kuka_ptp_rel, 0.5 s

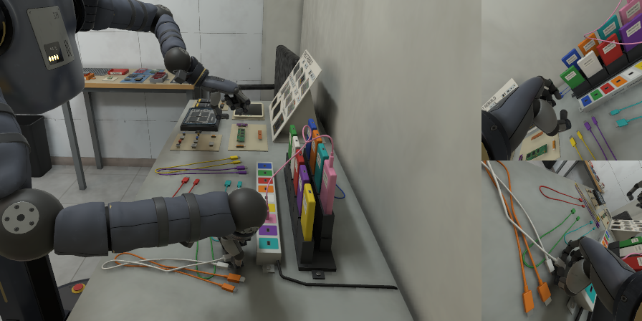R joints 33 32 -41 74 82 -78 -99, 503 -173 737, 16 8 -98, -40 92 1, 3, tips 18 34 106, 21 60 107, 6 43 71, -10 40 63, -21 39 57. L joints 70 65 -99 133 8 -68 90, 484 222 914, 30 0 -95, -95 1 -30, 14, tips 18 -27 107, 17 -67 108, 7 -43 74, -10 -40 66, -21 -39 60. Torso joints 705. Base. Camera 536 -781 1265, -3 90 -44, 100 4 1

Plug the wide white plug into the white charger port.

R: PTP_REL {A1 1.04, A2 2.04, A3 1.99, A4 4.93, A5 2.51, A6 -3.20, A7 6.24}
R: GRIP(0.0)
R: SET_thumb({thumb_x -1.7, thumb_y -7.8, thumb_z 5.2})
R: SET_index({index_x -1.8, index_y 7.0, index_z 5.4})
R: SET_middle({middle_x 0.1, middle_y 0.1, middle_z -4.8})
R: SET_ring({ring_x 0.1, ring_y -0.1, ring_z -3.8})
R: SET_little({little_x -0.5, little_y 0.6, little_z -3.2})
L: PTP_REL {A1 2.25, A2 -8.32, A3 -2.24, A4 0.22, A5 -3.03, A6 -1.90, A7 -5.96}
L: GRIP(14.3)
